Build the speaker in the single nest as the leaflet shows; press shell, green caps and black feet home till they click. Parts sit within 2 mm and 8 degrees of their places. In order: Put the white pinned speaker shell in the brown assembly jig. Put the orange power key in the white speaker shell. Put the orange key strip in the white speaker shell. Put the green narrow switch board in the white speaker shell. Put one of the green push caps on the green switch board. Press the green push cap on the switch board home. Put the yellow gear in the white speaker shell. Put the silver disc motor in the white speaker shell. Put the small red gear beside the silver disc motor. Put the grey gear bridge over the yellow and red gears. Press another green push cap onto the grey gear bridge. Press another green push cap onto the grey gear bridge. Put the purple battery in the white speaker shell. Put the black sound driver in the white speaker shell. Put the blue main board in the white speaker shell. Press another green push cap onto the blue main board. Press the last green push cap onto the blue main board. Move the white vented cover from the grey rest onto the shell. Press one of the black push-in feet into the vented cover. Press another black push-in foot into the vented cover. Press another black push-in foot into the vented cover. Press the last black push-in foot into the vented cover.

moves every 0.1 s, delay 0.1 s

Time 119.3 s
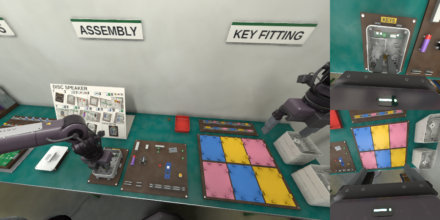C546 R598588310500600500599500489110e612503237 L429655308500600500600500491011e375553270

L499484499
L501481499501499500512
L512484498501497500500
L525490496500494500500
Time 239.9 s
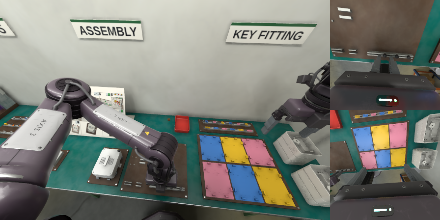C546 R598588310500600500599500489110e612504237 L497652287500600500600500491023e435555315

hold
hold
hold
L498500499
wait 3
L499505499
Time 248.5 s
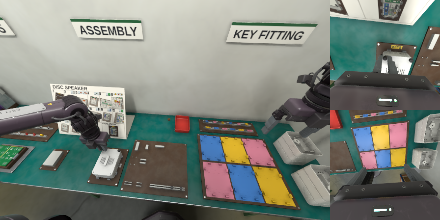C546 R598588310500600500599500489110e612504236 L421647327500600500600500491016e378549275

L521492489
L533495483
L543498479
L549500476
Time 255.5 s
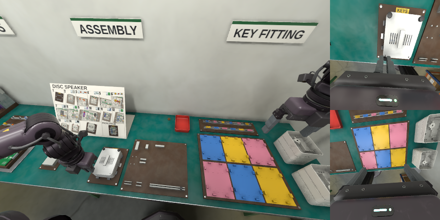C546 R598587310500600500599500489110e612503237 L419644300500600500600500491009e370557249

hold
hold
L501499499
hold
hold
L501500499
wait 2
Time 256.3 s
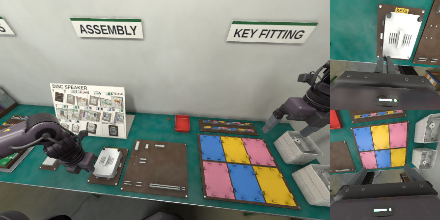C546 R598587310500600500599500489110e612503237 L419644300500600500600500491009e370556249

L500500500
L500502500
L500505499
L500506499
hold
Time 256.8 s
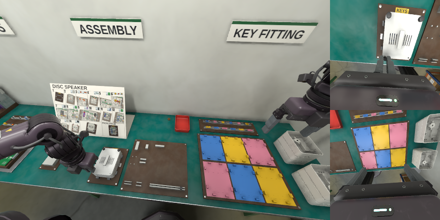C546 R598587310500600500599500489110e612503237 L419645300500600500600500491009e370556250

hold
hold
L500503499
L500506498
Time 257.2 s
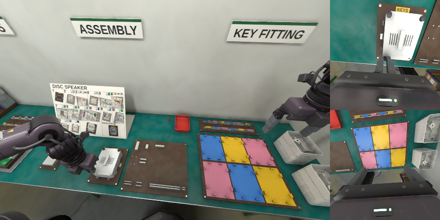C546 R598587310500600500599500489110e612503237 L419646300500600500600500491009e370556250

L500506498
L500506499
L500507499
L500508499
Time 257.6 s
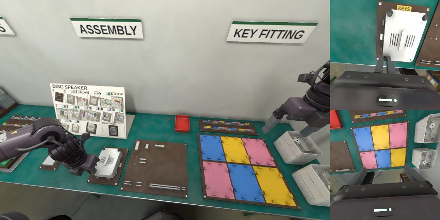C546 R598587310500600500599500489110e612503237 L419649300500600500600500491009e370556251

L500508499500500500500
hold
hold
hold
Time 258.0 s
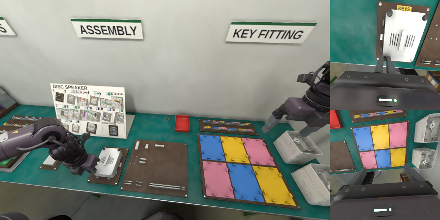C546 R598587311500600500599500489110e612503238 L418649301500600500600500491009e370556252

L500504499
L500500499500500500510
L500499499500500500507
hold
hold
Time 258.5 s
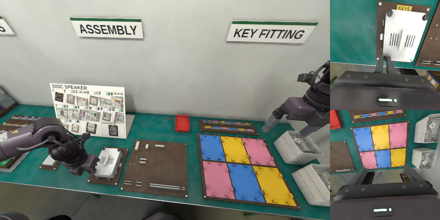C546 R598587310500600500599500489110e612503237 L419648300500600499600500491009e370556251

hold
hold
hold
hold
L500494499
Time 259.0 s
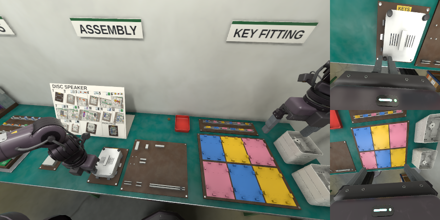C546 R598587310500600500599500489110e612503237 L419648300500600500600500491016e370556251

L502488498500500500507
L512485497
L524485495
L538490494
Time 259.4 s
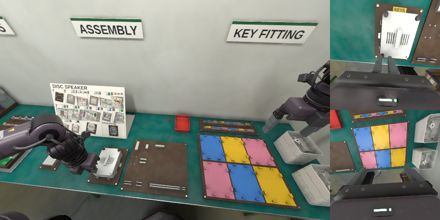C546 R598587310500600500599500489110e612503237 L423643300500600500600500491016e370555252

Re499499502 L550497493e514488551
L557500491e524488564
L561500489500500499500e536486570
L560498490e546486569
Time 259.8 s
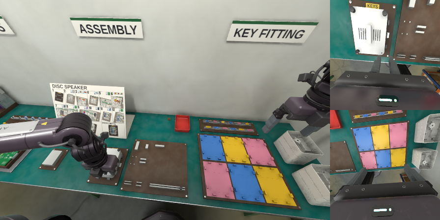C546 R598586310500600500599500489110e612503237 L444642296499600500600501491023e377550273

L560499490
L560500490
L561500490
L561499490e570496539
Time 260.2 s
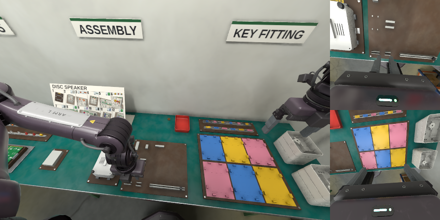C546 R598587310500600500599500489110e612503236 L471642292500600500600500491023e400547301

L560500490e573496528
L560507490e570504520
L559514489e567514512
L553515491e558515505
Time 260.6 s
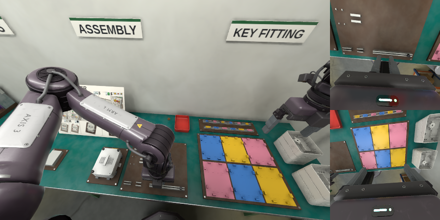C546 R598587310500600500599500489110e611503236 L497644288500600500600500491023e431547314

L545514492e548514500
L533511494
L521508496
L509504498
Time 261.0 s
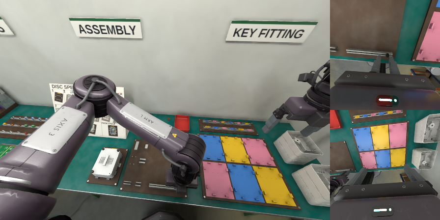C546 R598587310500600500599500489110e611503236 L515650285500600500600500491023e453552315

hold
hold
hold
L499500499
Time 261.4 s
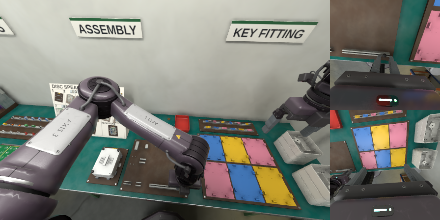C546 R598587310500600500599500489110e611503236 L517650285500600500600500491023e456553315

hold
L498500499
L497500499
hold
hold
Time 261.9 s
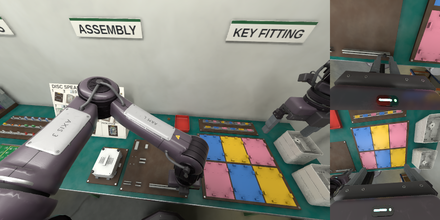C546 R598587310500600500599500489110e611503236 L516651285500600500600500491023e456554315

hold
L499505500
L499510500
L499510499
L499507499
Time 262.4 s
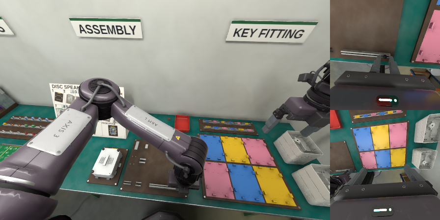C546 R598587310500600500599500489110e611503236 L516653286500600500600500491023e456555315

L499505499
L499503499
hold
hold
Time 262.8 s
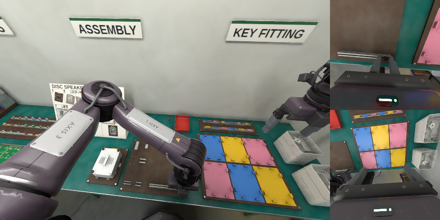C546 R598587310500600500599500489110e611503236 L516656285500600500600500491023e456556315

L499499499500500500478
hold
hold
L499500499
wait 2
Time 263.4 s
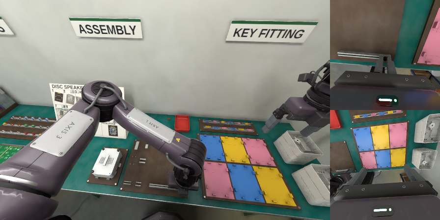C546 R598587310500600500599500489110e611503236 L516656285500600500600500491010e456556315

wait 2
L499496499
L499491499
L499485500
Re500500503 L498479500e495485501
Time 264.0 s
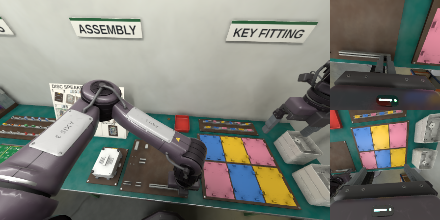C546 R598587310500600500599500489110e611503236 L516654285500600500600500491009e456556315

L488474501e489472501
L477473503e478468501
L464483505e464479501
L454494506e453491500
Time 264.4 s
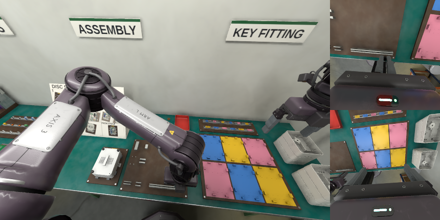C546 R598587310500600500599500489110e611503236 L511644286500600500600500491009e450545315

L447500508e446495496
L444500509e440495491
L443500508e439495484
L444500507e437501478
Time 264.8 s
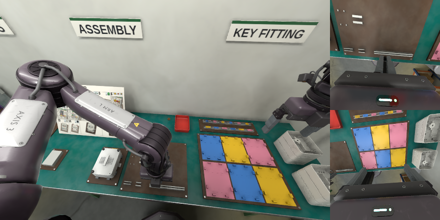C546 R598587310500600500599500489110e611503236 L490642290501600500600499491009e427542313

L444500508e433505469
L443500508e437503461
L443500508
L444499509
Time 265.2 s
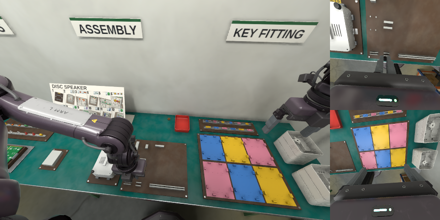C546 R598587310500600500599500489110e612503236 L466642294501600500600499491009e399543299

L449499507
L457500506
L468503504
L480505503
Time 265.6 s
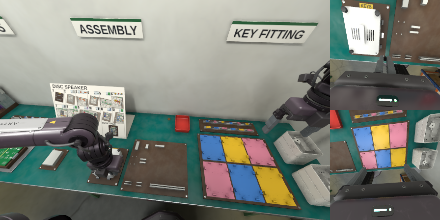C546 R598587310500600500599500489110e612503237 L444642297501600500600499491009e379547276

L490503501
hold
L500500499
hold
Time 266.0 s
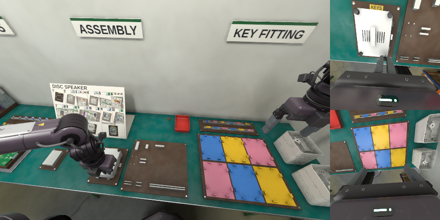C546 R598587310500600500599500489110e612503237 L438644298500600500600500491009e375549270

hold
hold
L501499499
L501498500
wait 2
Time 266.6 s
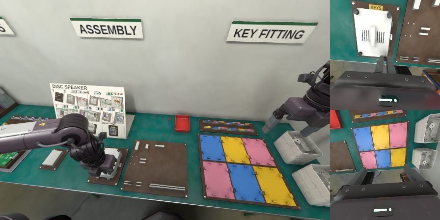C546 R598587310500600500599500489110e612503237 L438644298500600500600500491009e376549271

hold
L500501499
L500503499
L500505499
L500506499
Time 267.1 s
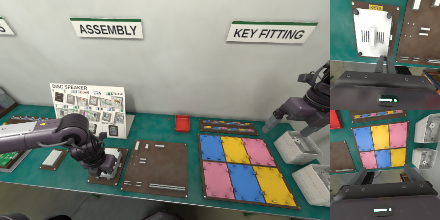C546 R598587310500600500599500489110e612503237 L439644298500600500600500491009e376549271

hold
hold
hold
L500503498
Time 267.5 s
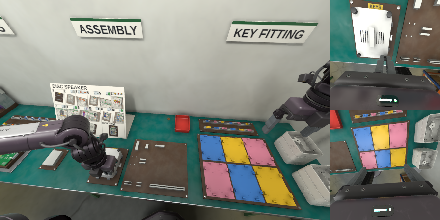C546 R598587310500600500599500489110e612503237 L439646298500600500600500491009e376549271

L500506498
L500507499
L500506499
L500506499e501504503
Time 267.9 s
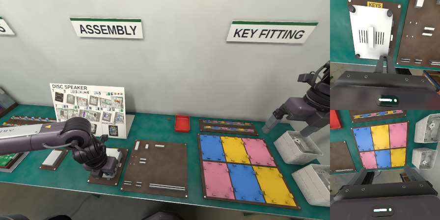C546 R598587310500600500599500489110e612503237 L439648298500600500600500491009e376550272

L500508499e500507501
hold
hold
hold
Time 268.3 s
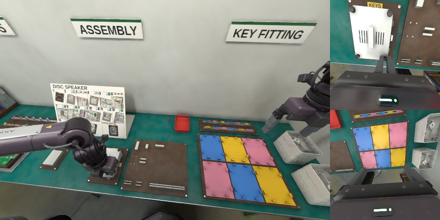C546 R598587310500600500599500489110e612503238 L438649299500600501600500491009e376551273

L500504499
L500500498500500500510
L500500498500500500507
hold
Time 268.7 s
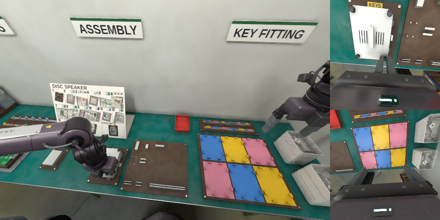C546 R598587310500600500599500489110e612503237 L439648298500600500600500491009e376551272

hold
hold
L500499499
hold
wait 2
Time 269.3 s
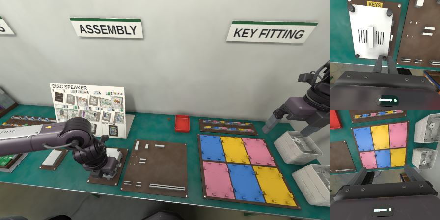C546 R598587310500600500599500489110e612503237 L439648298500600500600500491016e376551272

L500495499
L500489500
L501480501
L503472504500500500525
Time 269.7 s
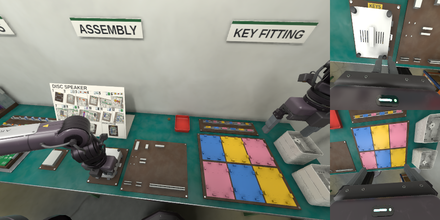C546 R598587310500600500599500489110e612503237 L439645298500600500600500491016e376551271

L510467511
L518464518e513480524
L527466525e523469535
L533470529e531461538
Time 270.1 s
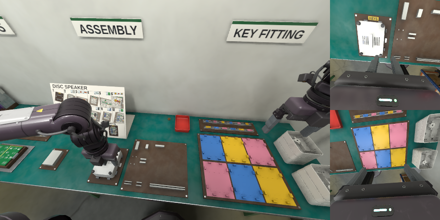C546 R598587310500600500599500489110e612503237 L445630305500600500600500491041e378546276

L531478526e531468532
L524485519e525478522
L513493509e513488511
Le505496504
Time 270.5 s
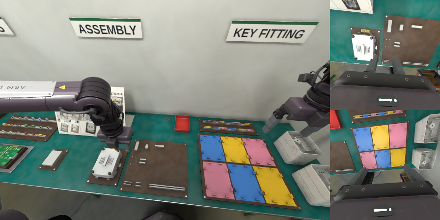C546 R598587310500600500599500489110e611503236 L456622315499600500600501491041e390532288

L499499499
hold
hold
hold
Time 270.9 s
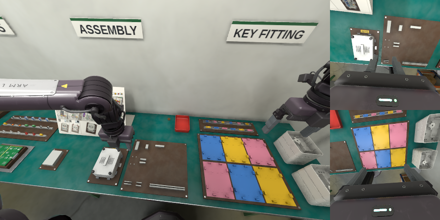C546 R598587310500600500599500489110e612503236 L457622315500600500600500491041e392531289

hold
hold
hold
hold
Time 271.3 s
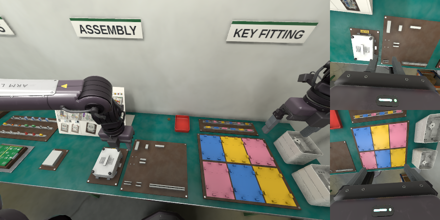C546 R598587310500600500599500489110e612503236 L457622315500600500600500491041e391531289

hold
hold
hold
hold
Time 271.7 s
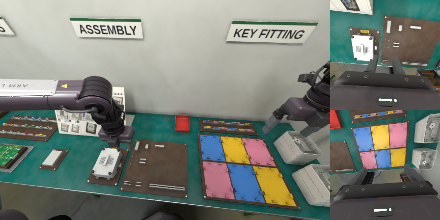C546 R598587310500600500599500489110e612503236 L457622315500600500600500491041e391531289

done
